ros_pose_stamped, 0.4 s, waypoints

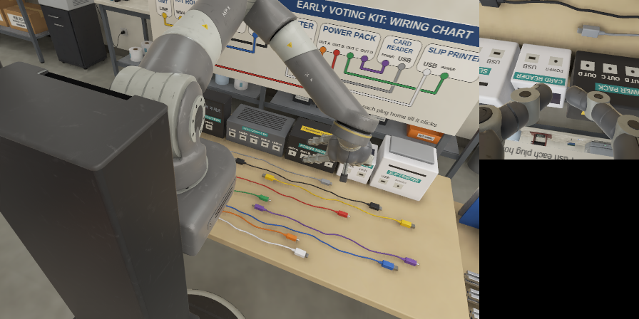R 540 -316 166, 59 -10 -80, 2 99 -11, 13, tips 0 -19 176, 30 122 159, 0 17 178, -30 122 159. Base. Camera -259 -245 775, 71 25 -66, 38 -92 6
pose: {position: {x: 0.5398, y: -0.3163, z: 0.1658}, orientation: {x: -0.007, y: 0.949, z: -0.055, w: 0.309}}
gripper: {position: 0.0131}
thumb: {thumb_x: 0.0000, thumb_y: -0.0194, thumb_z: 0.1761}
index: {index_x: 0.0303, index_y: 0.1221, index_z: 0.1593}
middle: {middle_x: 0.0000, middle_y: 0.0169, middle_z: 0.1780}
ring: {ring_x: -0.0303, ring_y: 0.1221, ring_z: 0.1593}
base: {forward: 0.0000, left: 0.0000, turn_left: 0.000}

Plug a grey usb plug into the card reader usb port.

pose: {position: {x: 0.5138, y: -0.2802, z: 0.1718}, orientation: {x: -0.056, y: 0.964, z: 0.032, w: 0.257}}
gripper: {position: 0.0128}
thumb: {thumb_x: 0.0000, thumb_y: -0.0202, thumb_z: 0.1760}
index: {index_x: 0.0303, index_y: 0.1256, index_z: 0.1558}
middle: {middle_x: 0.0000, middle_y: 0.0171, middle_z: 0.1783}
ring: {ring_x: -0.0303, ring_y: 0.1256, ring_z: 0.1558}
base: {forward: 0.0000, left: 0.0000, turn_left: 0.001}
